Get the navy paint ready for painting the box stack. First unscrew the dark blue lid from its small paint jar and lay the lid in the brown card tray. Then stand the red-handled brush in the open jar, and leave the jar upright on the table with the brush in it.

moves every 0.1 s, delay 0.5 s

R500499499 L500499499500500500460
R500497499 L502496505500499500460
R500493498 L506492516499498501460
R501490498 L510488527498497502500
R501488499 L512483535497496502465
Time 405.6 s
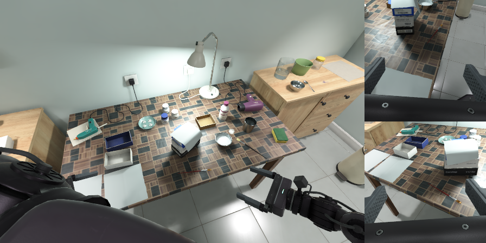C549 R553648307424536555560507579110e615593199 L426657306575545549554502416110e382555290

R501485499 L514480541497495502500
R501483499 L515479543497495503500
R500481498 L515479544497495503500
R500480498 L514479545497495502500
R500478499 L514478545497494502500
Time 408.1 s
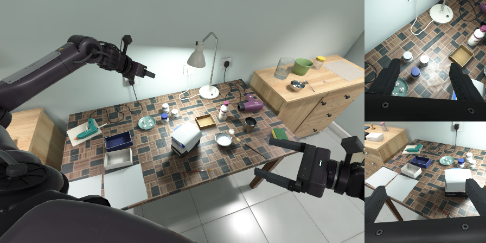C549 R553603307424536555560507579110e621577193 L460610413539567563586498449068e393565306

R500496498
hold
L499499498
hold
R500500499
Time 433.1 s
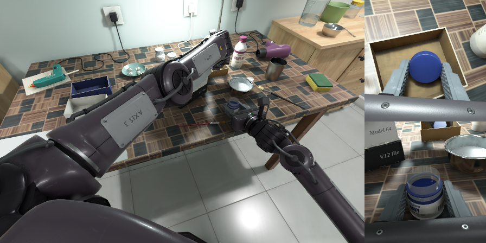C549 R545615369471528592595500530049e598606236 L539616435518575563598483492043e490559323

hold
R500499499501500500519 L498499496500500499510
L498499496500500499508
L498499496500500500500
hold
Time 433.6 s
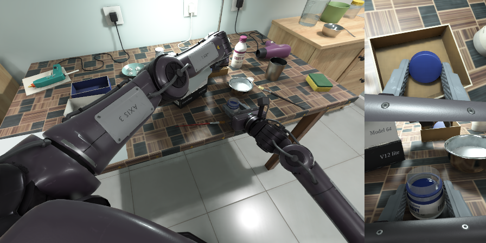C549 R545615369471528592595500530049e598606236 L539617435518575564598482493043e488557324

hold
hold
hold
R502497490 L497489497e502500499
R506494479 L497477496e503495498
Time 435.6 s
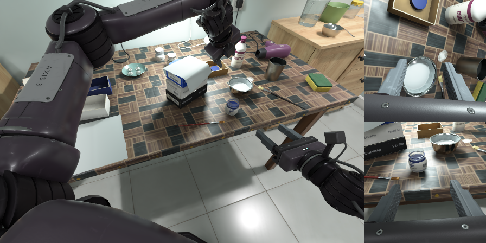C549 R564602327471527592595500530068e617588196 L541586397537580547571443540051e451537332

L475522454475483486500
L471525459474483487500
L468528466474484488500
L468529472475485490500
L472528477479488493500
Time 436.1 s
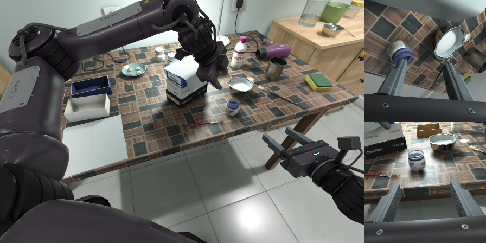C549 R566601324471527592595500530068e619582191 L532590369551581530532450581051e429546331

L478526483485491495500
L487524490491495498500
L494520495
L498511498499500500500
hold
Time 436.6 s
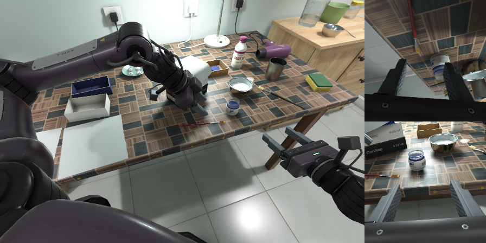C549 R567600324471527592595500530068e619582191 L516604351562578512496488599051e406557320

R500499498
hold
hold
hold
L501499500
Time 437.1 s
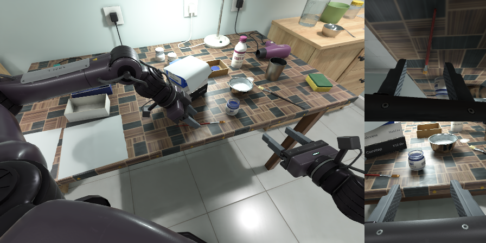C549 R567601324471527592595500530068e619582191 L511613347563577507489500599051e398559313

L502499500
hold
hold
L499500499500500499475
L499508500
L500516500
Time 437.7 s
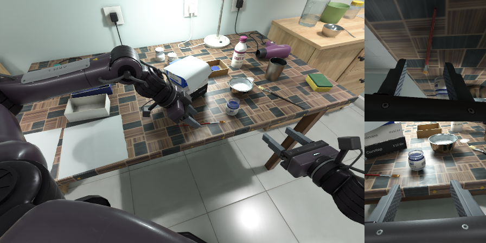C549 R567601324471527592595500530068e619582191 L512613347563577507489500599051e399559314

L500516500
L500511500e502499502
L499506499
hold
hold
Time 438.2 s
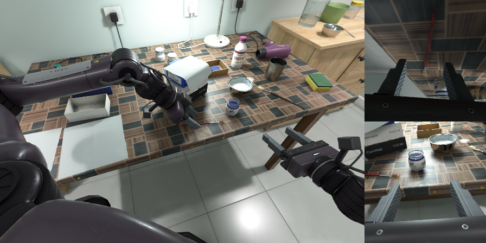C549 R567601324471527592595500530068e619582191 L512616348564577507489500599049e399560313

hold
L500501499500500501474
hold
hold
hold
hold
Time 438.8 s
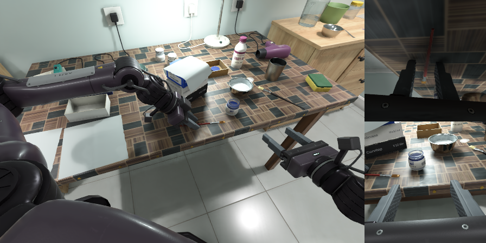C549 R567601324471527592595500530068e619582191 L512620348564576507490500599026e399560314

hold
hold
hold
L500489500
L501475500502502501500
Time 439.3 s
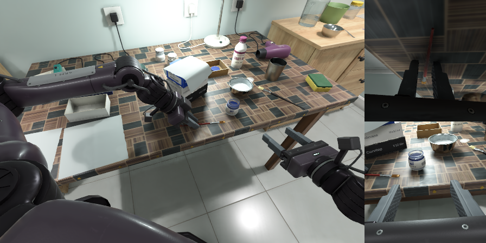C549 R567601324471527592595500530068e619582191 L512620348564577507490500599011e399560314

L504463502511510504500
L507458504520520509500
L510456507525527512500
L512456510527531514500
L516458512527533516500e540470524
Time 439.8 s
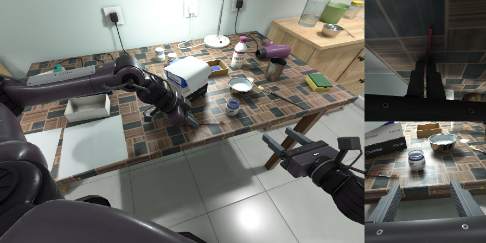C549 R567601324471527592595500530068e619582191 L512618348564577507490500599003e399560314

L520461513527534517500e542451517
L525467516525535518500e545440509
L529472520524535518500e550438501
L533479523522536519500e556442495
L534485525520536520500e562455492
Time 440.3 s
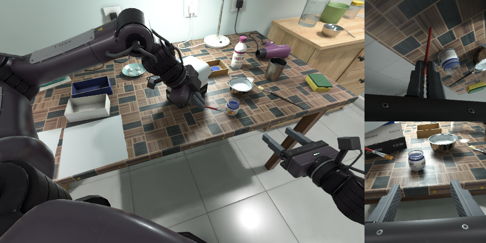C549 R567601324471527592595500530068e619582191 L516596351554583513531467589003e409553322

L535490526518537520500e566470491
L536494525516537520500
L533497522514533519500
L529501518511527516500
L520508513506518510500
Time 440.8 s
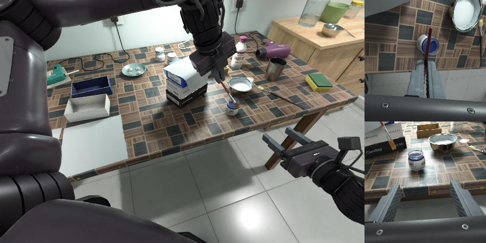C549 R567601324471527592595500530068e619582191 L529581360537590521583457536003e435523326

L511513507503509505500
L504509503
L500504500500501500500
hold
hold
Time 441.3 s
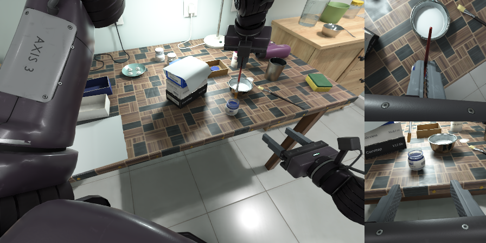C549 R566601324471527592596500530068e618582191 L547577374519593530594492467003e469513319

L499499499
hold
L498506498
L496517495
L495525493
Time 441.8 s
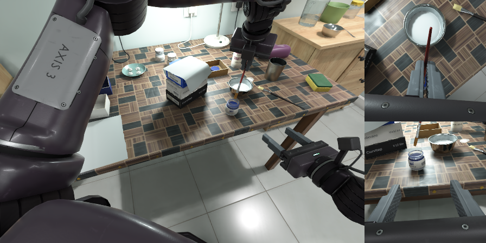C549 R566601324471527592595500530068e618582191 L552581377516593532589500455003e475515318

L495527493
L496524494
L496519494
L497512496
L498504498
hold
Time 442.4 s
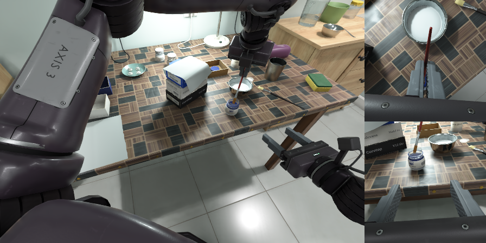C549 R566601324471527592595500530068e618582191 L551588375516593532589500455003e473517320

hold
hold
hold
hold
L497499500
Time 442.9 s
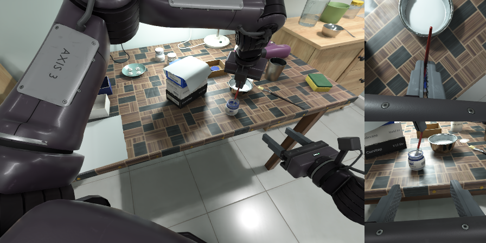C549 R566601324471527592595500530068e618582191 L550597373516593532589500455003e470520323

hold
hold
hold
L499499499500500500540
L499499499500500500540
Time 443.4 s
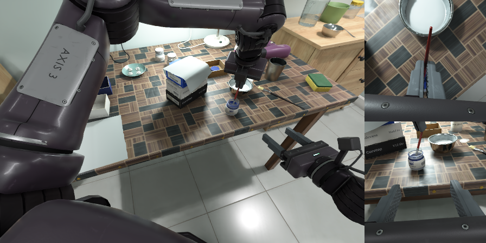C549 R566601324471527592595500530068e618582191 L550596373516593532589500455003e470520323

L499499500500500500540
L499499500500500499540
L498500499500500499540
L498500499500500500540
L499499499500500500533
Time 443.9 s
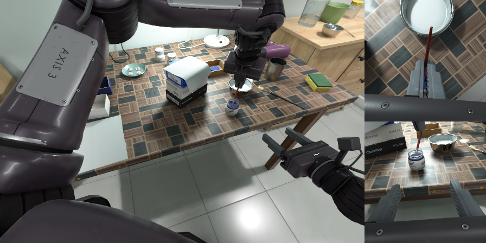C549 R566601324471527592595500530068e618582191 L550596373516593532589500455003e470520323

hold
hold
hold
L497494498
L495484494
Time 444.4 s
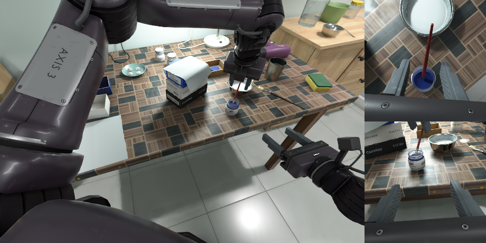C549 R566601324471527592595500530068e618582191 L550596373517593532589500455043e470520323

L490478489503504498500
L485480483507511493500e455487501
L481490480511518488500
L480504480515521486500
L484515483516521487500
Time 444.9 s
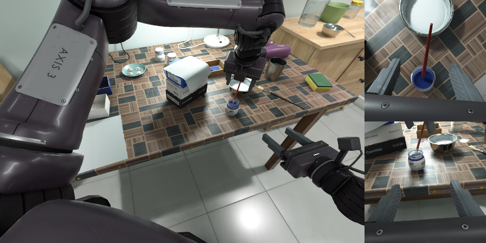C549 R566601324471527592595500530068e618582190 L550596373517593532589500455068e469520323

L490522486515518488500
L496524491511512491500
L499522497505506496500
L501516500
L501507500500500500500
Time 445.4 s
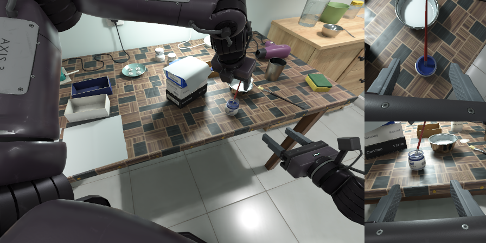C549 R566601324471527592595500530068e619582191 L542589365538583540576496435068e443517324

hold
hold
hold
L503507502
L508515506e515503505
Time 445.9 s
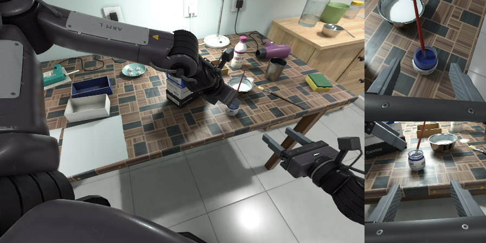C549 R567601324471527592595500530068e619582191 L540601361556570543562499421068e430527326

L511521508
L512521510501500500500
L511521509
L510518507
L508514506
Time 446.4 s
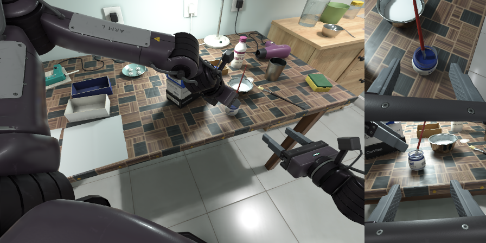C549 R567601324471527592595500530068e619582191 L541602362556570544562499421068e431528327

L505510505
L503505502
hold
L499499499
hold
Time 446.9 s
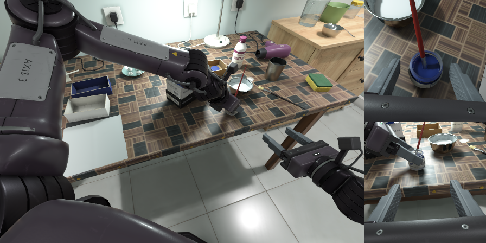C549 R566601324471527592595500530068e619582191 L547614366556570544562500421068e440532330

L499500499500500500460
L499500499500500500460
L499499499500500500460
hold
hold
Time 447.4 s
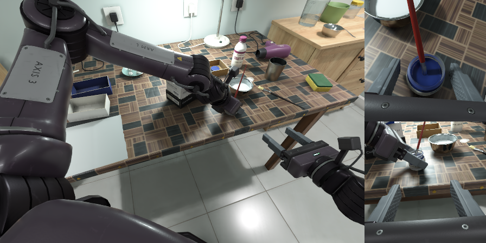C549 R566601324471527592595500530068e619582191 L549617368556570544562500421068e442534331

L499499500500500500460
L499499500500500500460
L500499500500500500490
L500497499500500500490
L499488500500500500490
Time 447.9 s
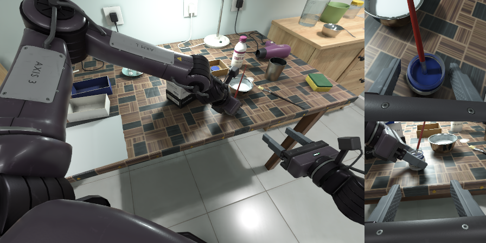C549 R566601324471527592595500530068e619582191 L549617368556570544562500421059e442534331

L497476502
L492465506500498500500e492485494
L488459510500497500500e488482492
L484455514500496500500e485483491
L480456517500495500500e484486490
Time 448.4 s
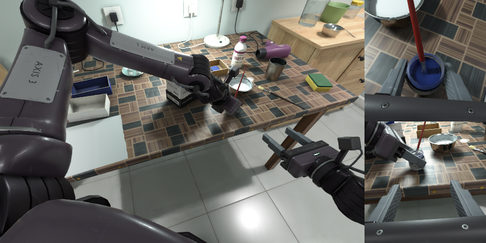C549 R566601324471527592595500530068e619582191 L549617368556571544562500421049e442534331

L478457520500495500500e485487490
L477458521500495500500e486489491
L475460523500495500500e488491492
L472464526501495500500e488493492
L469470529501496500500e488496493
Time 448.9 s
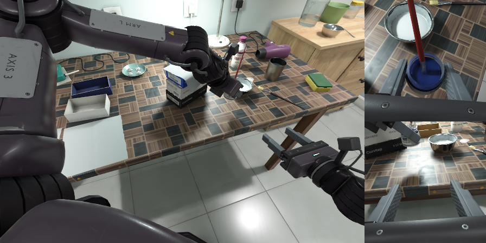C549 R566601324471527592595500530068e618582191 L544598372554571546565500424049e436526327

L466477531500496500500e488499495
L464484533500495500500e489502497
L463490534500495500500e491504498
L462495535500495500500e493505499
L462498535501495500500e494506500
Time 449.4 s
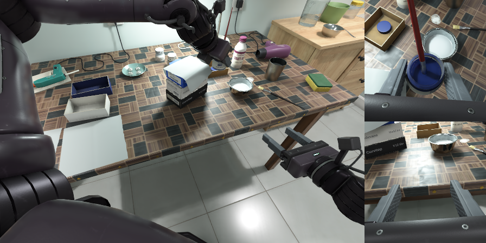C549 R567601324471527592595500530068e619582191 L531576385550570551572500430049e427520322

L462501534501495500500
L462504534500495500500e497513505
L463509534500495500500
L465516532500495500500
L468523529501495500500
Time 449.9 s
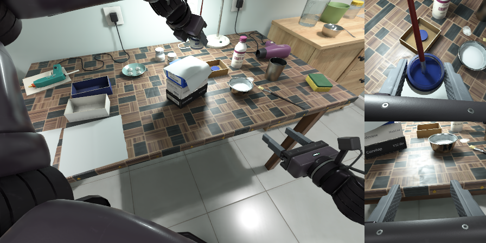C549 R567601324471527592595500530068e619582191 L514569402546571554577500436049e421521320

L470530527501495500500
L474535524501495500500
L476538521500495500500e504522509
L478540519500495500500
L479541517500495500500
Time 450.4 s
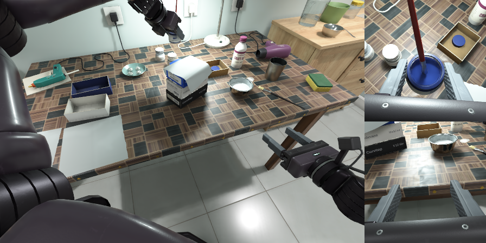C549 R567601324471527592595500530068e619582190 L492573423540571558583500444049e419527321

L483538515501496500500
L486535512501497500500
L490530508500497500500
L493526504
L497520501
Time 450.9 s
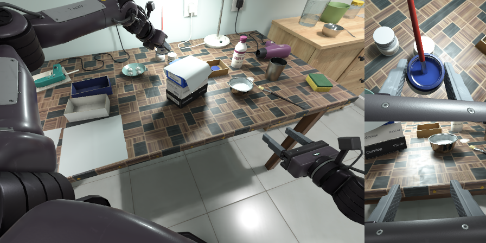C549 R567601324471527592595500530068e619582190 L477593436534571562588500452049e420537325

L499514500
L500506499
hold
hold
hold
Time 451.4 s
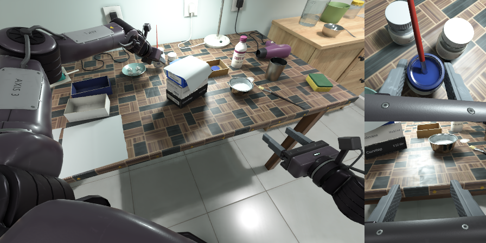C549 R567600324471527592595500530068e619582190 L471611443531571564590500457049e423546328

L500500498500500500517
hold
hold
hold
hold
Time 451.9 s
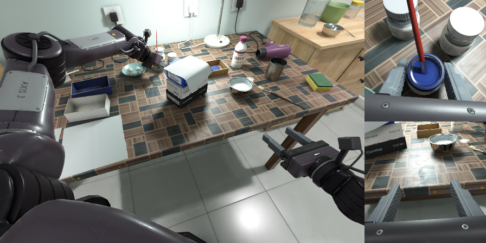C549 R567600324471527592595500530068e619582190 L470617443531570564590500457049e424548329

L500498499
L499497498
L497490493
L494481487
L491471481
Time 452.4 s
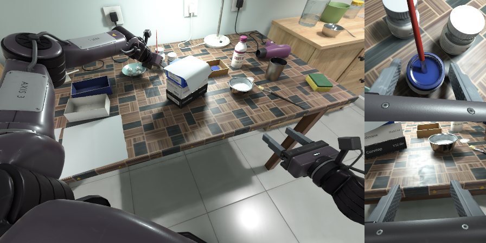C549 R567601324471527592595500530068e619582190 L470617443531571564590500457066e424548329

L489465478
L490462478
L492461481
L493464485e489486489
L495468487e493490493
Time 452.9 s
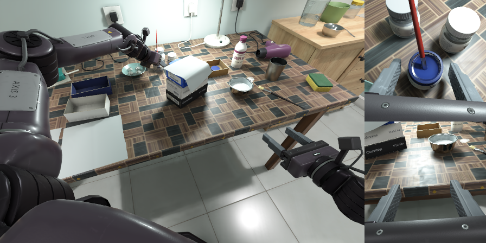C549 R567600324471527592595500530068e619582190 L469613440531570564590500457066e420546327

L496474489e495494495
L496480492e497495496
L498488496
L500496498
hold
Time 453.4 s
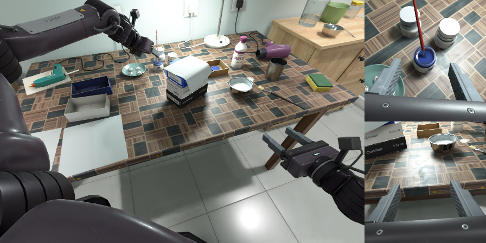C549 R567601324471527592595500530068e619582191 L464594430531570564590500457066e408539319

hold
hold
hold
L501499498
L502499498
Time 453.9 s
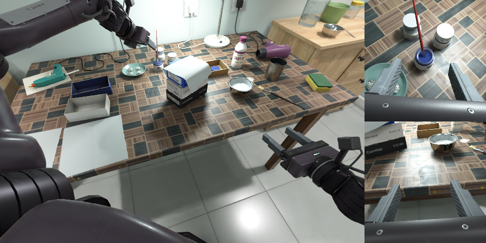C549 R567601324471527592595500530068e619582191 L462585427531570564590500457066e405537317

hold
hold
hold
hold
hold
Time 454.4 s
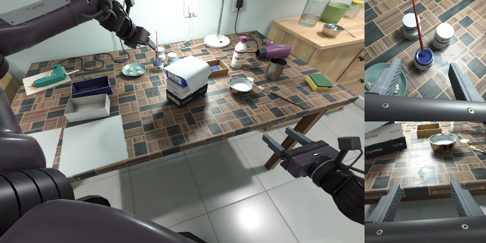C549 R567601324471527592595500530068e619582191 L462585427531571564590500457066e405537316

hold
hold
hold
hold
hold
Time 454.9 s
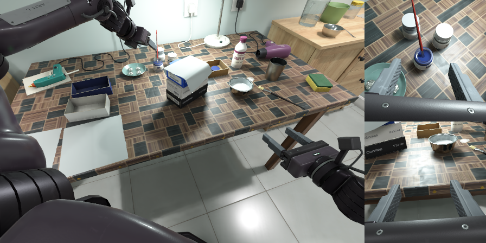C549 R567601324471527592595500530068e619582191 L463585427531571564590500457066e405537317

hold
hold
hold
hold
hold
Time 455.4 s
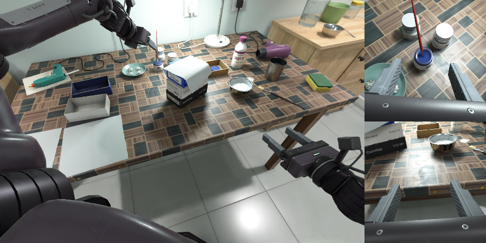C549 R567601324471527592595500530068e619582191 L463585427531571564590500457066e405537317

hold
hold
hold
hold
hold
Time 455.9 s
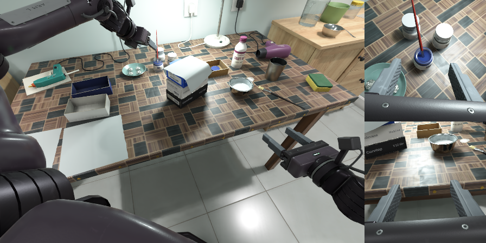C549 R567601324471527592595500530068e619582191 L463585427531571564590500457066e405537317

done
